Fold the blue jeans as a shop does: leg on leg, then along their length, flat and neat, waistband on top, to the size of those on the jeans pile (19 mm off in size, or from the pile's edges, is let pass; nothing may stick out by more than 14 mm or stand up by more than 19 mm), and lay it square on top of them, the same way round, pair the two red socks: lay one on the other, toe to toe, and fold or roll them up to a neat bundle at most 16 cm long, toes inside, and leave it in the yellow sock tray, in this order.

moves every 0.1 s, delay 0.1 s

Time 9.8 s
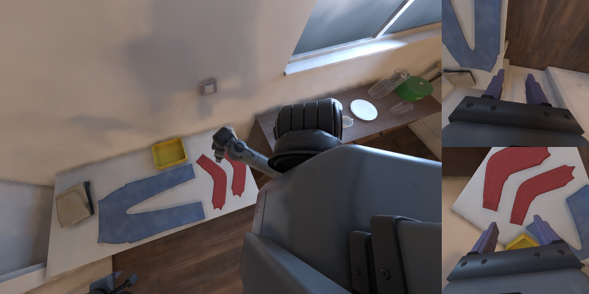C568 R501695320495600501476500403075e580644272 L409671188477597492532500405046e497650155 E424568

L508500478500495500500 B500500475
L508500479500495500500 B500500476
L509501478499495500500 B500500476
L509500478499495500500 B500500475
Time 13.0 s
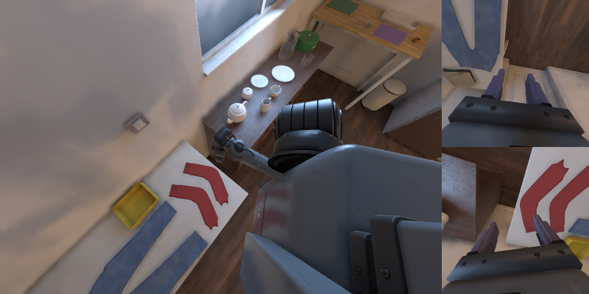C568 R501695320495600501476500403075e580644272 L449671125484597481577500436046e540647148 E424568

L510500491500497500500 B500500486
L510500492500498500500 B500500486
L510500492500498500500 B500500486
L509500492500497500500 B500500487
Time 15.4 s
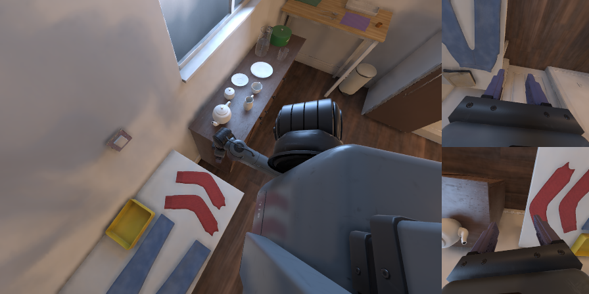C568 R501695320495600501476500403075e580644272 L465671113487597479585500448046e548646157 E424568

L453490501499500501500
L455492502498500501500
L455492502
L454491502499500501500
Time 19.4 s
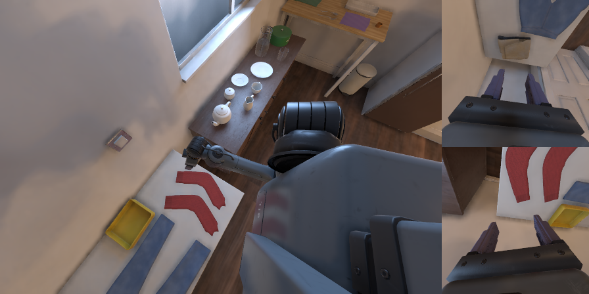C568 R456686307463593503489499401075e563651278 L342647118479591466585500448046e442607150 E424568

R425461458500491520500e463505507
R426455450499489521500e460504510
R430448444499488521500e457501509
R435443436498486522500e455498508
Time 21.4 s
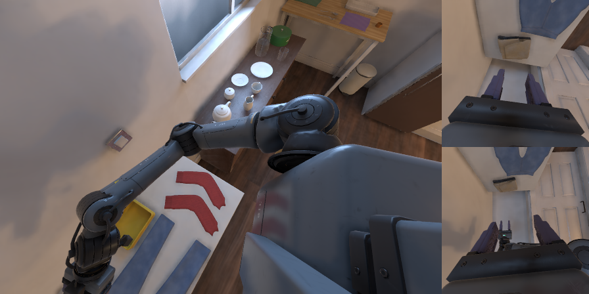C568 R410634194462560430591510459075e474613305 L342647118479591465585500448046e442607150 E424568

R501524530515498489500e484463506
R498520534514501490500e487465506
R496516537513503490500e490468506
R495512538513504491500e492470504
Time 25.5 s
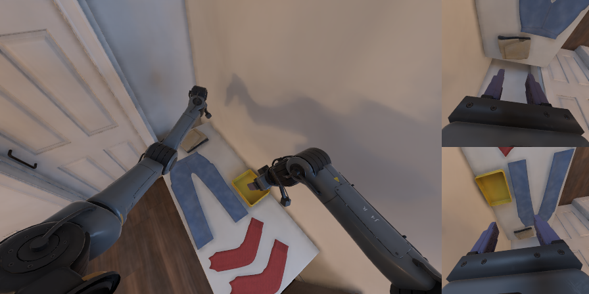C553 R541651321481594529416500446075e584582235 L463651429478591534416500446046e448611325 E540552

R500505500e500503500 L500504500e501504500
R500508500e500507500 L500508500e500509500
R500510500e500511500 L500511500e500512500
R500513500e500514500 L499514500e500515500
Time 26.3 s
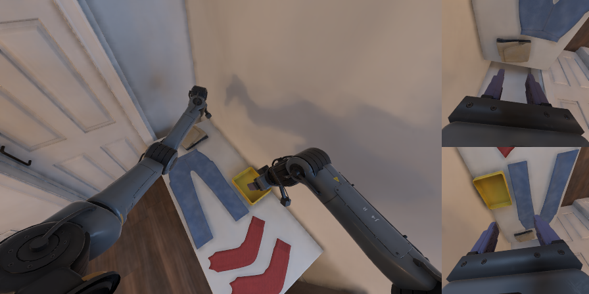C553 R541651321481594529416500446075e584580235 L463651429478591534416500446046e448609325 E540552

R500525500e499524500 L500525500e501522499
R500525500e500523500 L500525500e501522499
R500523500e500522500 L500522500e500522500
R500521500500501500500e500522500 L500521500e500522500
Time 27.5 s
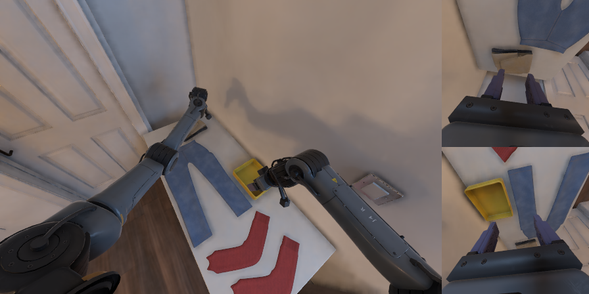C553 R541653321482594529416500446075e584581235 L463653429478591534416500446046e449610325 E540552

R500521500e500520500 L500520500e500520500
R500520500e500520500 L500520500e500520500
R500519500e500520500 L500520500e500520500
R500521500e500521500 L500521500e500520500
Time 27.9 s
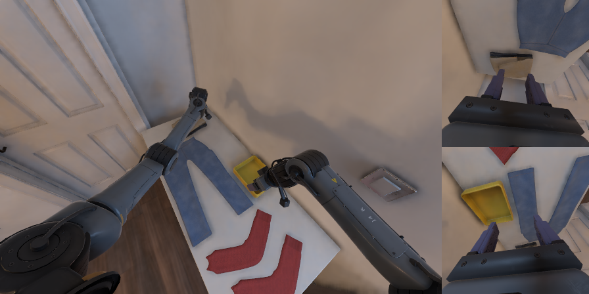C553 R541653321482594529416500446075e584581235 L463653429478591534416500446046e449610325 E540552

R500519500e500519500 L500518500e500519500
R500517500e500518500 L500517500e500519500
R500519500e500519500 L500519501e500520500
R499521500e500521500 L500522500e500521500
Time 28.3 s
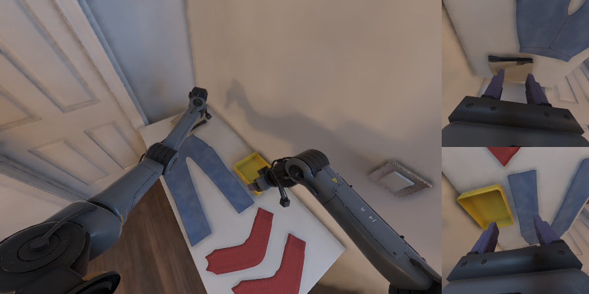C553 R541653321482594529416500446075e584581235 L463653429478591534416500446046e449610325 E540552

R500522500e500521500 L500522500e500521500
R500521500e500521500 L500521500e500521500
R500520500e500521500 L500520500e500521500
R500520500e500520500 L500520500e500521500
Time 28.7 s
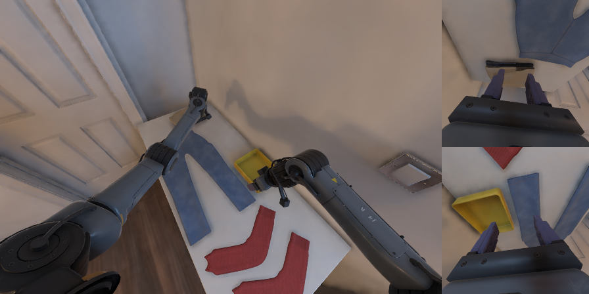C553 R541653321482594529416500446075e584581235 L463653429478591534416500446046e449610325 E540552

R500521500e500521500 L500521500e500521500
R500521500e500521500 L500521500e500521500
R500522500e500522500 L500522500e500521500
R500521500e500521500 L500521500e500521500
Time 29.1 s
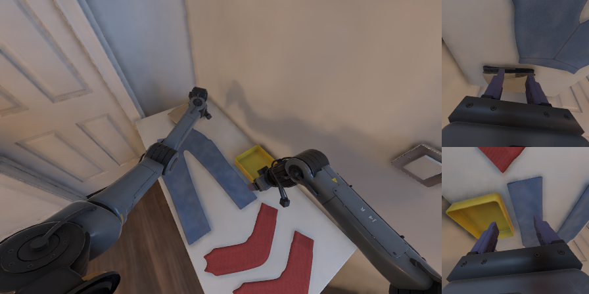C553 R541653321482594529416500446075e584581235 L463653429478591534416500446046e449610325 E540552

R500521500e500521500 L500521500e500521500
R500520500e500520500 L500520500e500521500
R500519500e500520500 L500519500e500521500
R500517500e500519500 L500517500e500521500
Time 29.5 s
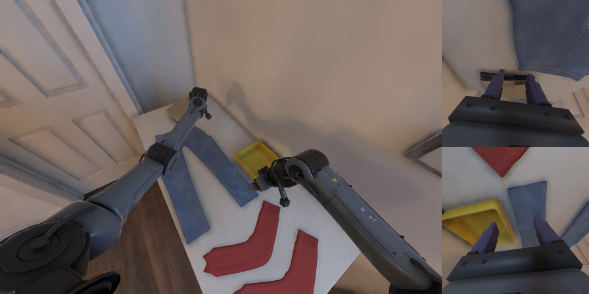C553 R541653321482594529416500446075e584581235 L463653429478591534416500446046e449610325 E540552

R500515500e500518500 L500515500e499519500
R500512500e500513500 L500512500e499514500
R500508500e500508500 L500508500e500509500
R501505500 L500505500
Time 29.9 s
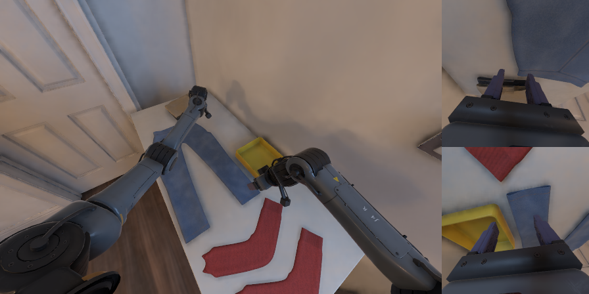C553 R540651321482594529416500446075e585581235 L463651429478591534416500446046e448610325 E540552

hold
hold
hold
R499503497500500500485 L500508499
R499506494500499500469 L501516498
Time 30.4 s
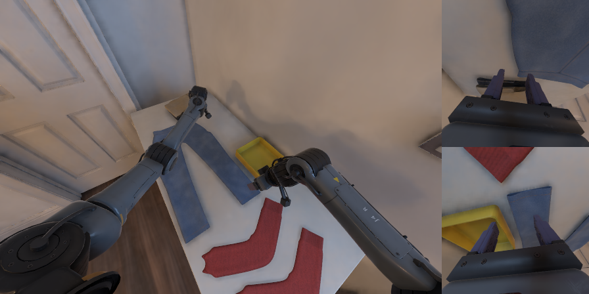C553 R541651321482594529416500446075e585581235 L463651429478591534416500446046e448611325 E540552

R499509493 L501518498
R499510495 L501516499
R500513499 L500515499
R501515501 L500513499
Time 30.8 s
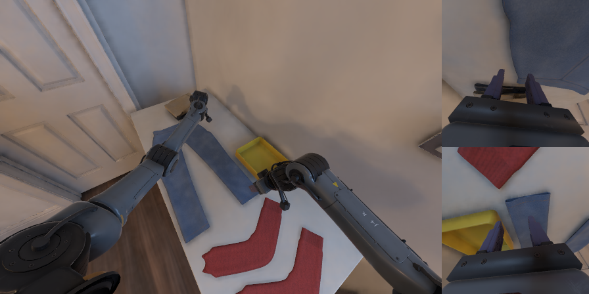C553 R540655319481594529416500446046e586583234 L464658428478592534416500446046e449612324 E540552

R500517500 L500512499
R500517500 L501511499
R500515500 L501510499
R500513500 L500509500
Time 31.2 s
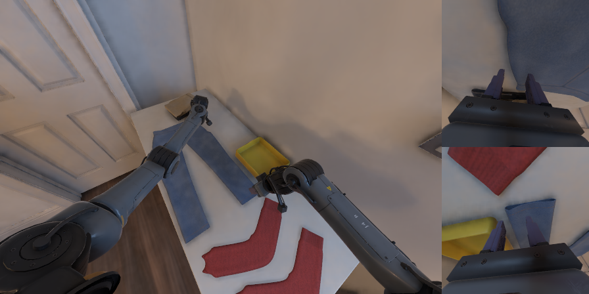C553 R541662319481594529416500446044e585587233 L464664428478591534416500446046e450614323 E540552

R500512500 L500508500
R500510500 L500507500
R500509500 L500506500
R500508500 L500505500
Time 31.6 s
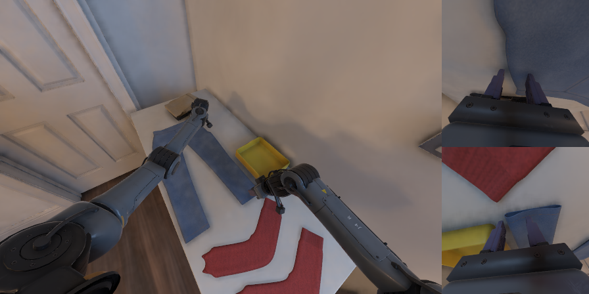C553 R541667319481594529416500446044e584590233 L464668428478591534416500446046e450614323 E540552

L500503500
hold
hold
R500503499500500500494 L499503499500500500493
R499503499500500500487 L498503499500500500487
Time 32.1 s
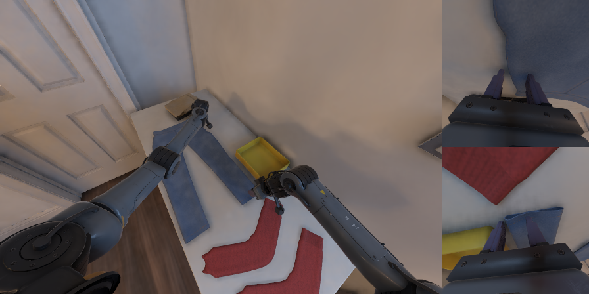C553 R540669319481594529416500446044e584591233 L464668428478591534416500446046e450614323 E540552

R498502498 L497502498
R497502498500500499481 L497502498500500500485
R498503498 L498503498
R500502498500501499492 L498503499501501500492
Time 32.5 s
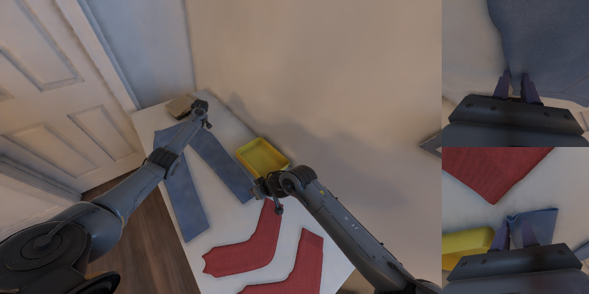C553 R539669318481594528416500445025e584591233 L463668427478591534416500446026e450615323 E540552

R499502498 L497502498
R498503498500500500493 L497502497500500500494
R498502497 L497503498
R499502497500500500496 L497503498500500500495
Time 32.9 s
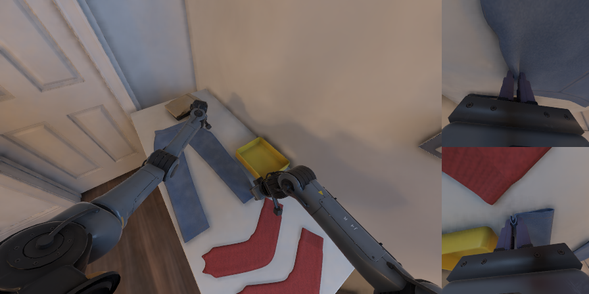C553 R539668318481594529416500446012e584591233 L462668427478591535416500447013e449617322 E540552

R498503497
R498503497 L497503497500500500495
R498502497
R498502497 L496503497
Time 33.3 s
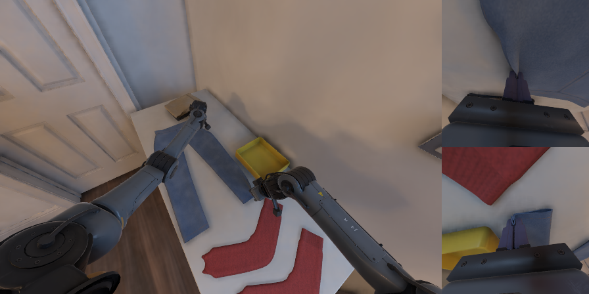C553 R538668318481594529416500446007e584592233 L462668426478591535415500447004e448618321 E540552

hold
hold
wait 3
R497495497 L498496498
R496488496501500499500 L497490498500500499500
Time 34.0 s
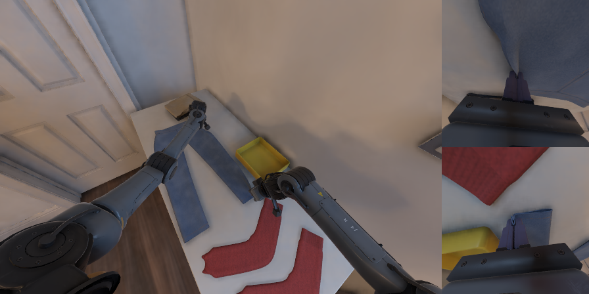C553 R538668317482594529416500446006e584592233 L461668426478591535415501447004e447619320 E540552

R495484496501501499495 L496486498
R495483496501501499500 L497485498
R494483496 L497486499501501499500
R493484495501500499500 L496487498
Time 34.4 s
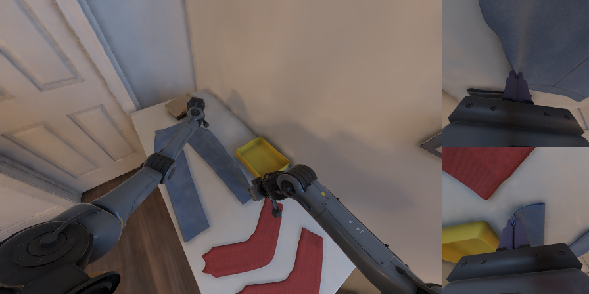C553 R536662316483594531415502447006e586589232 L460663425479591535415501447004e445620320 E540552

R490485494502501499500 L494487497501501498500
R489486493503501500500e505493497 L493487497502501498500
R487486491504501500500 L492487496502501498500
R485486490503501500500 L492488495502501497500
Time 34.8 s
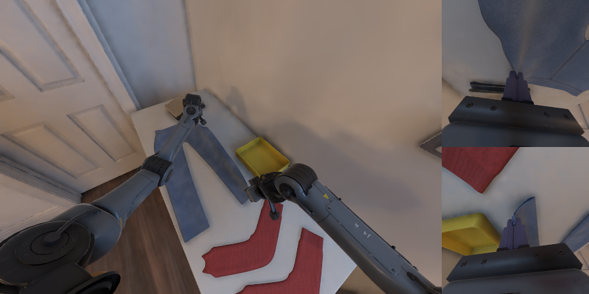C553 R532655313484593534415505448005e587586232 L458657424483591537415505448004e442623319 E540552

R482487489503501500500 L490488494501501497500
R480488488503500500500 L489489494501502498500
R479487487504500500500e499492502 L488489493502502498500
R479488487503501499500e500484504 L488490493502501498500
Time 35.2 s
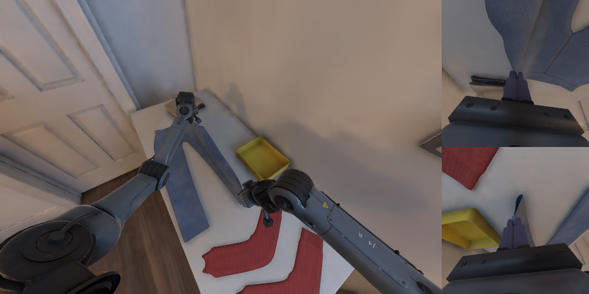C553 R524649308485591539414507449005e588585231 L454651421487591540414510450004e439626316 E540552

R487494491e499487504 L493494495
R496498497500500500500e500494501
R500499500
hold
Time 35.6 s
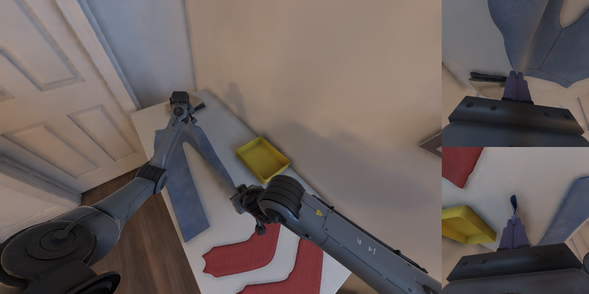C553 R518646304485590542414509450005e588580232 L450648419489590541413512451004e437629314 E540552

hold
hold
hold
hold
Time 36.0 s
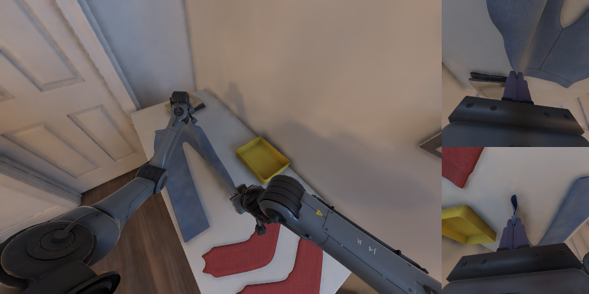C553 R518646304485590542414509450005e588580233 L450649419489590541414512451004e436629314 E540552

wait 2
B499500500
B492503500
L499500500 B479507500
B464511500
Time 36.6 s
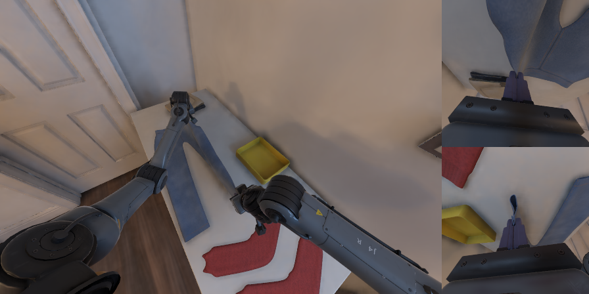C553 R519646305485590542414510450005e588581233 L451648419490590541414512451004e437629314 E540552

B454514500
B449516500
B450515500
B456513500
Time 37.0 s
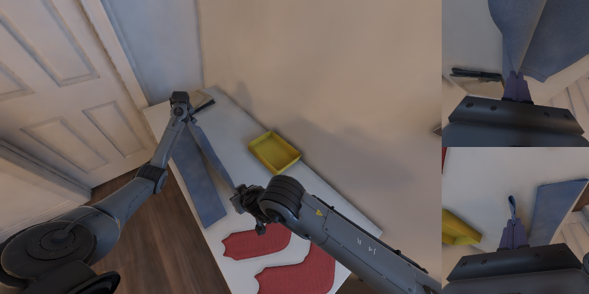C553 R518646304485590542414509450005e590580234 L450649419489590541413512451004e439629316 E540552

B466511500
B480507500
hold
hold
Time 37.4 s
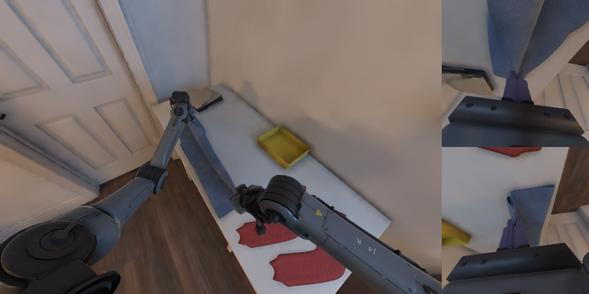C553 R518646304485590542414509450005e588580233 L450649419489590541413512451004e437629314 E540552

hold
hold
hold
hold
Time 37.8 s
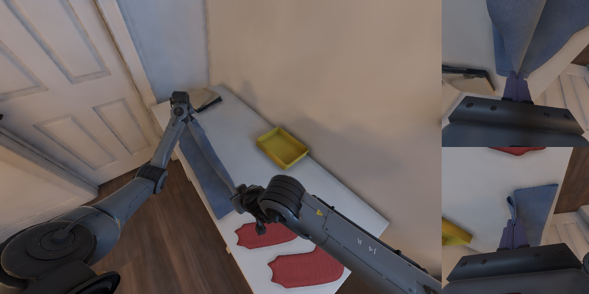C553 R518646304485590542414509450005e588580233 L450649419489590541414512451004e437629314 E540552

hold
hold
hold
hold
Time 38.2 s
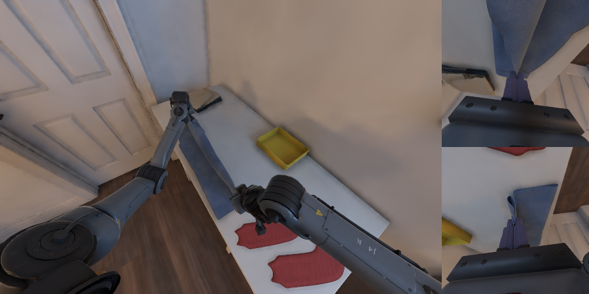C553 R518646304485590542414509450005e588580232 L450649419489590541413512451004e436629314 E540552

hold
hold
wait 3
R499504500502501499500 L497503499502502496500
R498508499503502498500 L494507497504504492500
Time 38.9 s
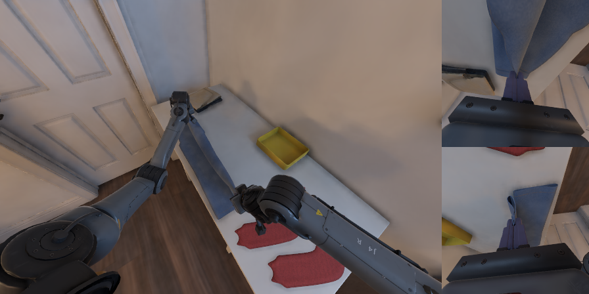C553 R518646305486589542414510450005e588580232 L450649419490590542413513452004e436629314 E540552

R496510497503502497500 L492509495504504491500
R495509497504503497500 L492509496504504491500
R493509497504503497500 L493508498504504491500
R491508495503502497500 L494508498504504491500
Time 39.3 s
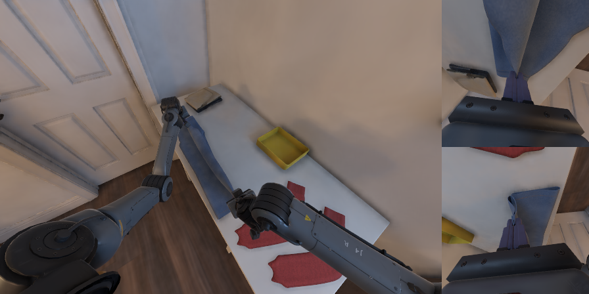C553 R516651303491588547413516454005e586583233 L447652417506588547413528459004e441635308 E540552

R488508493502502497500 L494508498504503492500
R486509492503502497500 L495508497503503492500
R486509492503502497500 L495508498503503492500
R487509493503502497500 L495508498503503492500
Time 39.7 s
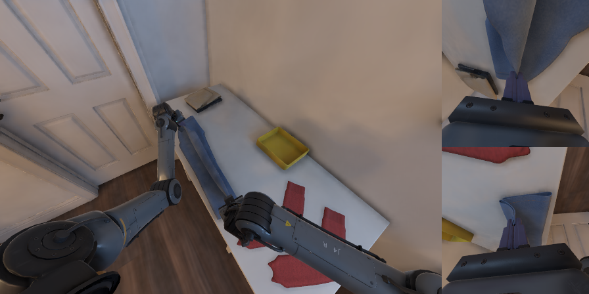C553 R511655300496586551412522457005e582585237 L444656416521584551416542465004e450637304 E540552

R489509494503502496500e484493513 L495509498503503493500
R490510494503503496500e482487515 L496508498503502493500
R492511495503503496500e483494513 L496508498503502492500
R492511496503502496500e482503510 L496509498503503492500
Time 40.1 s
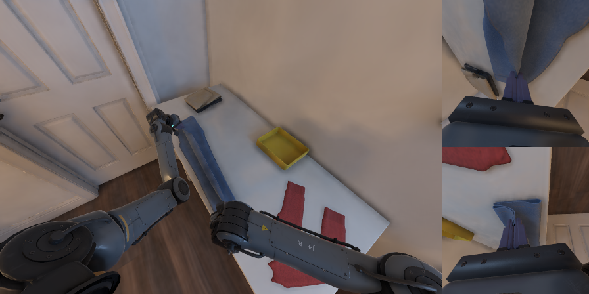C553 R506659298503583556412528462005e575583242 L442660415532578554420553471004e457635303 E540552

R493511496503502497500e483505508 L497509499503503492500
R494511496502503497500e484506508 L498508499503503492500
R497507498501502498500 L499505499
hold
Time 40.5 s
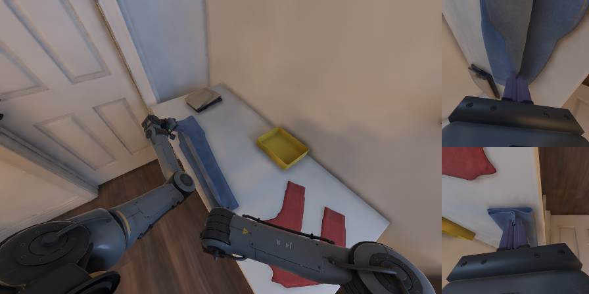C553 R503664296508581558412534466005e568585246 L441664414544571555426563477004e463631306 E540552

L500501500500500500500
L500500500
hold
hold
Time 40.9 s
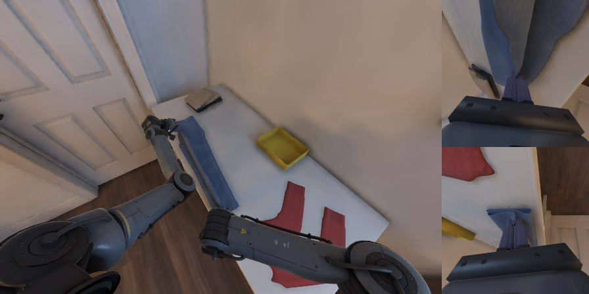C553 R503664296509581558412534466005e567586246 L441664414544571555426563477004e463630306 E540552

R500500500
hold
hold
hold
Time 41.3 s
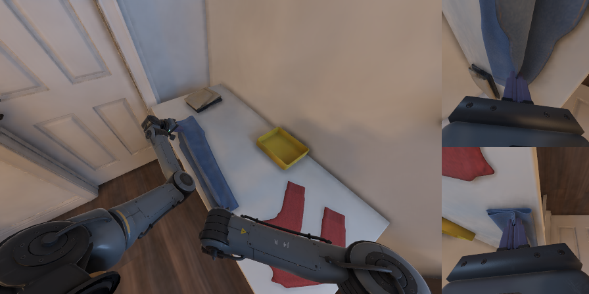C553 R503664296509581558412534466005e567586246 L441664414544571555426563477004e463630306 E540552

hold
hold
R502500501 L501500501
R503501502 L502500502
R504501502 L503500502
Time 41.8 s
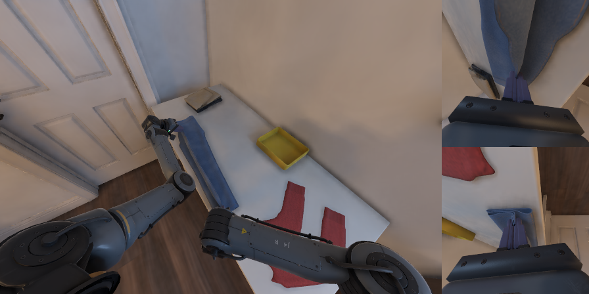C553 R503664296509581558412534466005e567586246 L441664415544571555426563477004e463630306 E540552

R503500502 L503500502
hold
hold
R500500500
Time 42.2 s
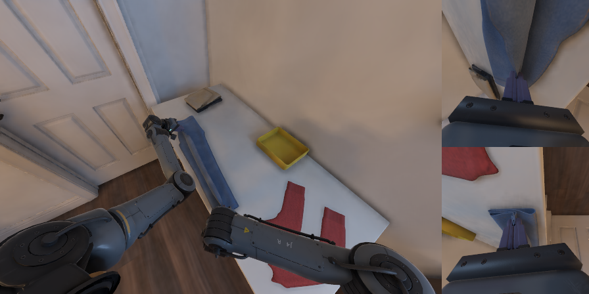C553 R504664297509581558412534466005e568586246 L442664415544571555426563477004e463630306 E540552

hold
R501500500500500500510 L501500500500500500510
R500500500500500500504 L500500501500500500505
R500500500500500500511 L500499501500500500512
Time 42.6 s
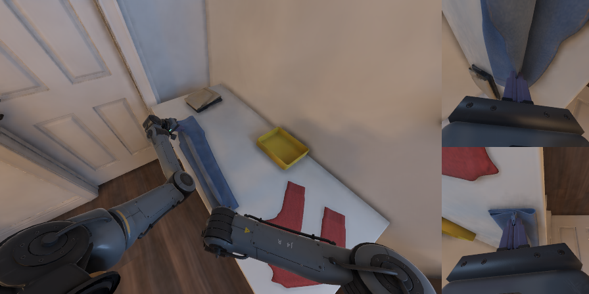C553 R504664297509581558412534466005e568586246 L442664415544571555426563477004e463630306 E540552

L500498500
R500499500501500499519 L500498500500500500515
R500498500 L500498500
R500498500500500500506 L500498500500500500504
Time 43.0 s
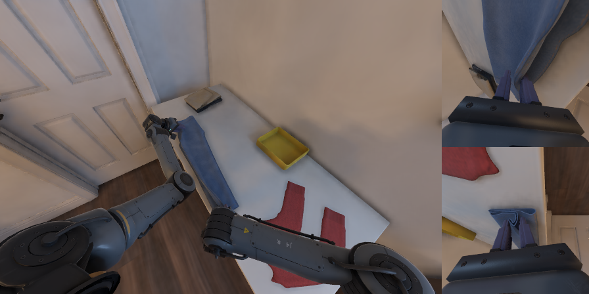C553 R504664297509580559412535466024e568586246 L442663415544571555426563477024e463630306 E540552

R500498500e499495501 L500498500
R500498500500500500503e499490503 L500498499500500500503
R499495498499499501500e501492500 L497495498499500500500
R499492497498498503503e507493496 L495492496498499502503
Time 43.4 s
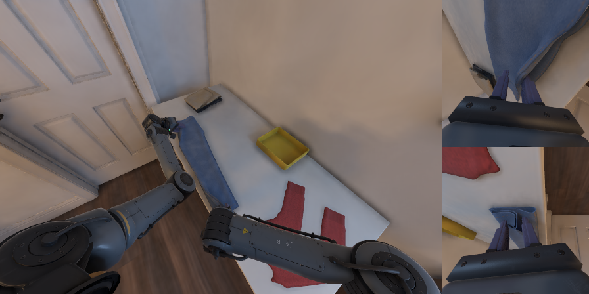C553 R504663297509581559412534466030e567583246 L442662415544571555426563477030e463630306 E540552

R500489495498498504500 L494489494497499503500
R501486493498498503503e510487496 L494486491496499503503
R502484493498498503500e510484495 L492484490496498503500
R502484493498498504504e514486493 L492483491496499503504
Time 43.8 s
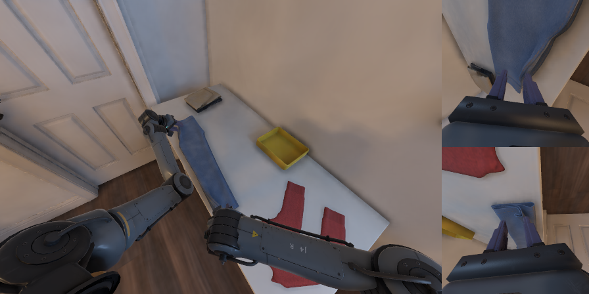C553 R504657294503583556412529462036e571579245 L439657412539576552424559472036e461632305 E540552

R504485493497497504500e517491490 L493484492495499504500
R505486494496496505503 L494484494493498505503
R507487495495496506500 L495484494492498506500
R509488495495496506503 L495483494492497507503
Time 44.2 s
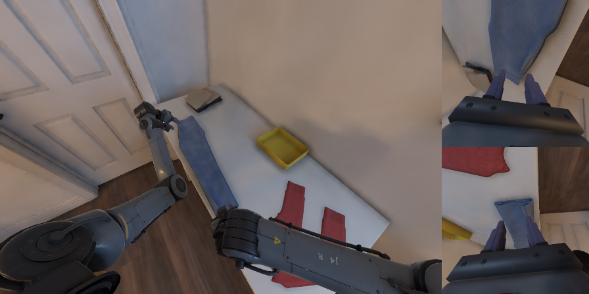C553 R506651291494585552412520457043e579575240 L436649408532583546421550465043e455634305 E540552

R512488495496496505500 L495483494492497507500
R513488495496496505500 L495484495492498506500
R508492498497498504500 L497489497495499504500
hold
